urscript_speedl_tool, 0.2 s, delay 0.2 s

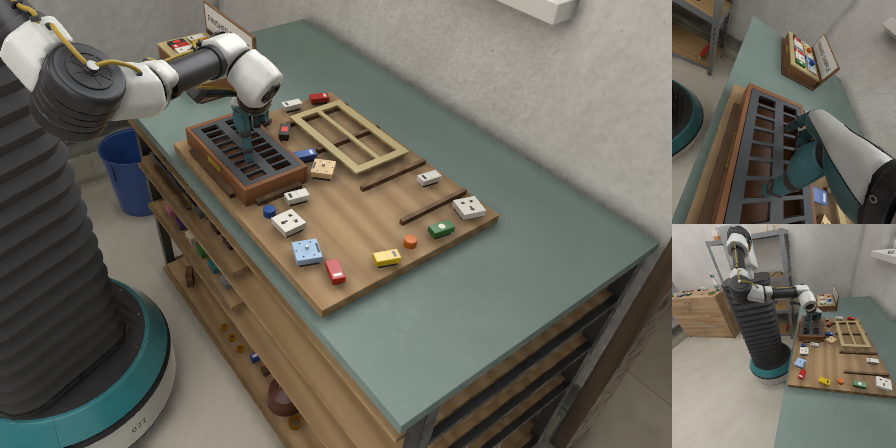R -159 669 978, -1 100 0, -26 0 97, 63, tips 16 -6 124, 16 99 125, 6 44 66, -10 41 58, -22 41 53. Base. Camera 743, 3 67 74, 100 -4 0

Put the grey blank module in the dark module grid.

speedl(in_tool([0.001, 0.001, -0.018, 0.00, 0.00, 0.00]), a=5)
rq_move(92)
set_thumb([0.000, 0.000, 0.000])
set_index([0.000, 0.000, 0.000])
set_middle([0.000, -0.001, 0.007])
set_ring([0.000, -0.001, 0.007])
set_little([0.003, -0.005, 0.006])
set_base([0.000, 0.000, 0.00])
